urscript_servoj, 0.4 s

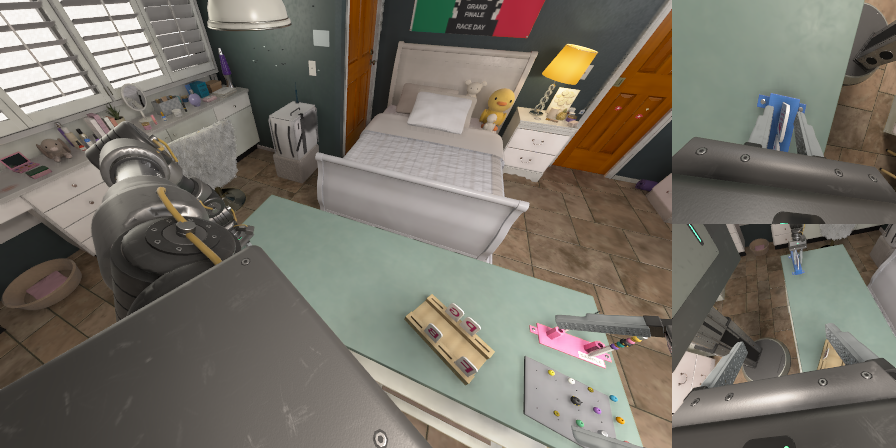R joints 81 42 -54 133 -65 29 -101, 350 -83 486, -27 72 -64, 91 41 8, 110. L joints 63 90 -130 81 -15 27 -158, 208 648 78, 14 -33 -93, -92 -40 0, 30. Torso joints 899. Base. Camera 104 60 796, 46 51 -72, 74 -67 0
servoj([1.4119, 0.7415, -0.9394, 2.3207, -1.1387, 0.5041, -1.7595]) # right
rq_move(0) # right
servoj([1.0917, 1.5715, -2.2664, 1.4202, -0.2638, 0.4786, -2.7518]) # left
rq_move(185) # left
set_torso([0.899])
set_base([0.000, 0.000, 0.0000])

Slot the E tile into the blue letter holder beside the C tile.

servoj([1.4062, 0.7439, -0.9405, 2.3233, -1.1381, 0.5002, -1.7639]) # right
servoj([1.0990, 1.7010, -2.0578, 1.5301, -0.5133, 0.4413, -2.8467]) # left
set_torso([0.902])
set_base([0.000, 0.000, -0.0001])
